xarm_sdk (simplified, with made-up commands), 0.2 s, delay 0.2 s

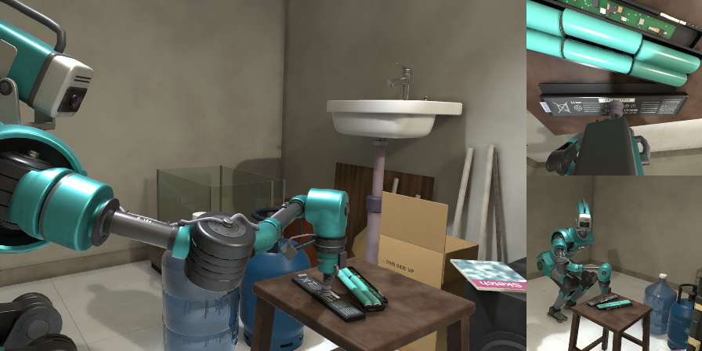R 669 -299 469, 0 0 -100, 6 -100 0, 0. Camera 79 -893 836, 58 80 -15, 81 -58 2
arm.set_servo_cartesian([668.9, -298.9, 469.1, -179.8, -0.1, 3.5])
arm.set_gripper_position(0)

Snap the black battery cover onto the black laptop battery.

arm.set_servo_cartesian([668.9, -299.0, 467.8, -179.8, 0.0, 3.5])
